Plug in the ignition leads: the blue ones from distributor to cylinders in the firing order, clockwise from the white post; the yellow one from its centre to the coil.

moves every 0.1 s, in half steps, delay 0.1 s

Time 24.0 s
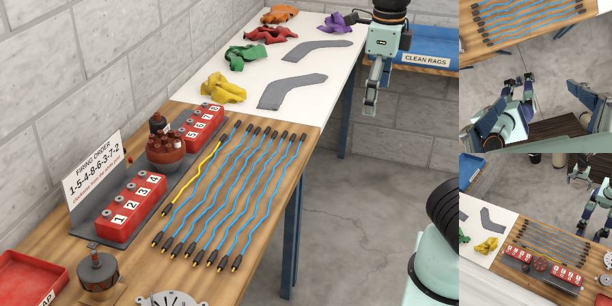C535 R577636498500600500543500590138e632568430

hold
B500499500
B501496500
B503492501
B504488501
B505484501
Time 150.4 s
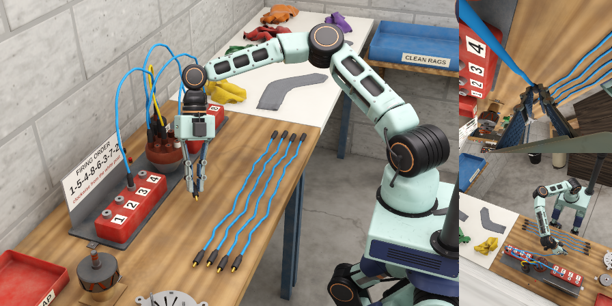C535 R471708522497588453592522534014e559633566

R497476555525484521500
R495476555525484519500
R493476556527484520500
R493476556527484520500
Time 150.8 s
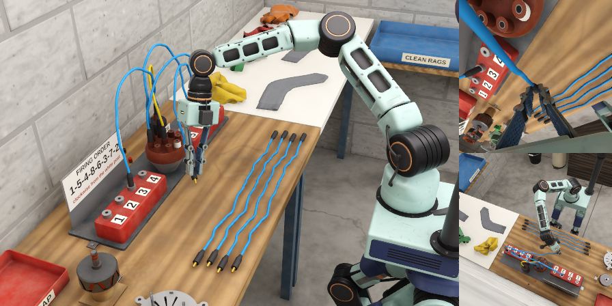C535 R471702534487595470583527550014e565625565

R497476555525484521500
R495476555525484521500
R496474557525484521500
R495474555525484521500
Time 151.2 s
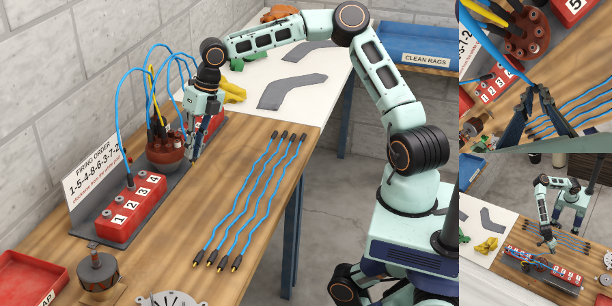C535 R469697546475596487571528565014e572618564

R495476555525484521500
R495476555525484521500
R495476555525484521500
R495474555525484521500
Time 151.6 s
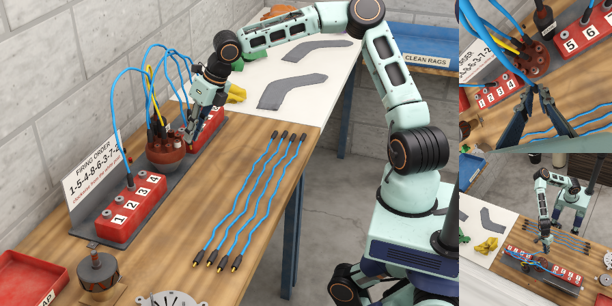C535 R469692559460592502558524578014e581613564

R492476554525484519500
R483478552525486519500
R472484549522488518500
R458494542518490514500
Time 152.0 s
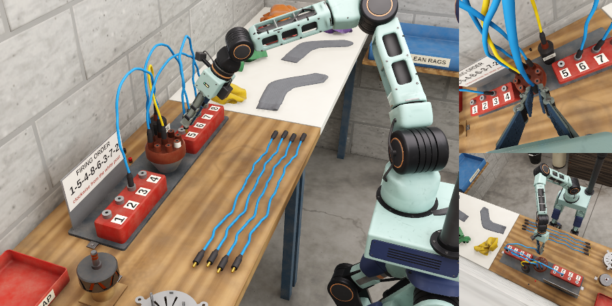C535 R465686572445582514544515588014e589610564

R446504536514492511500
R449512524511494508500
R467514514505496506500
R486512507
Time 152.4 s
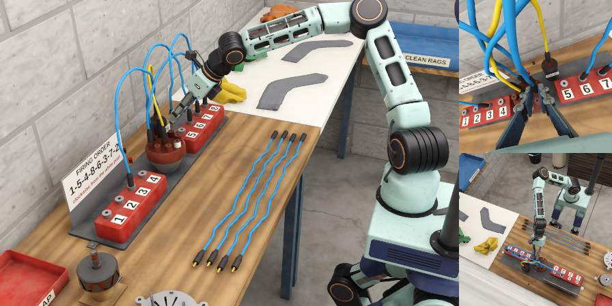C535 R455688578439578517539510592014e583614566

R495510503
R500506500
hold
hold
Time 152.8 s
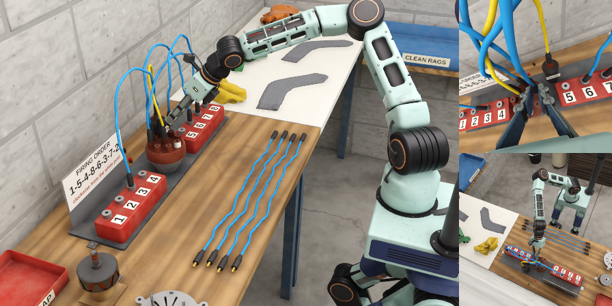C535 R454689578439577517539511592014e582615566

hold
R499504498513500494500
R499508498523500492500
R500506496517500494500
R502508499
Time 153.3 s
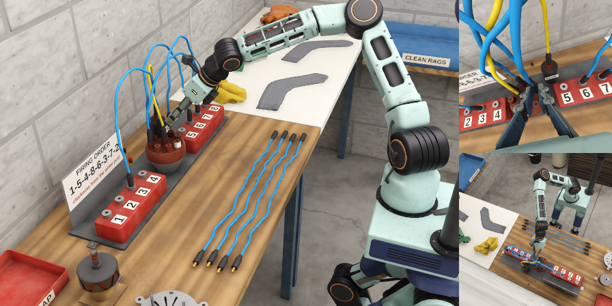C535 R454690577442578525539500592014e579611561

R501512502
R500516500499500498500
R500520500
R502528499497500495500
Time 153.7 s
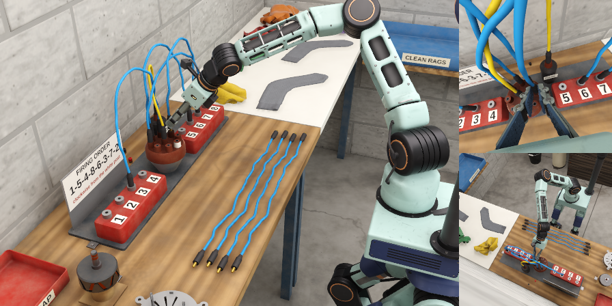C535 R454692578442578526539499592014e578612561

R504538498497500493500
R504544498496500491500
R504554498
R504562498492500488500
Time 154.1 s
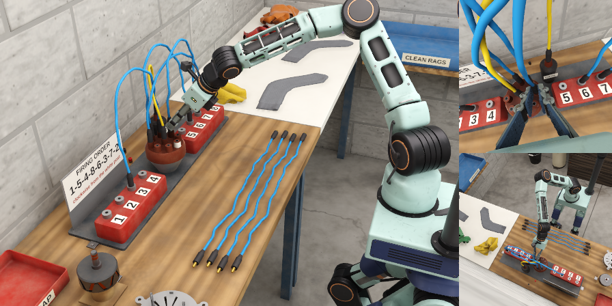C535 R454694577442577526539498592014e577613562

R505558497
R504554498
R504542498495502489500
R502528499497502493500
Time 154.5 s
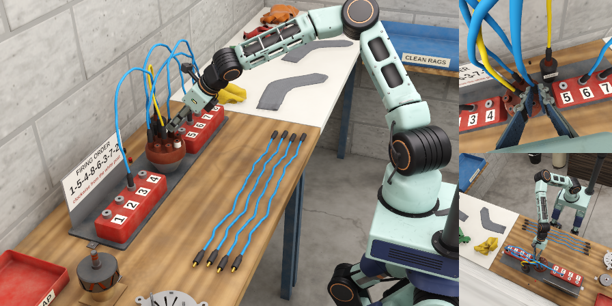C535 R454695578442577526539498592014e577613562

R502514499497500495500
R500502500498500496500
R500498500499500498500
hold
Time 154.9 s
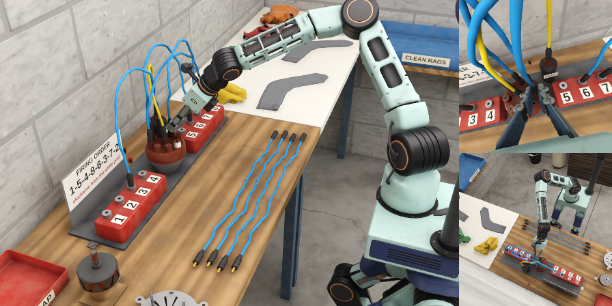C535 R454695577442578526539498592014e578613562

hold
R500498500500500500510
R500498500500500500509
hold
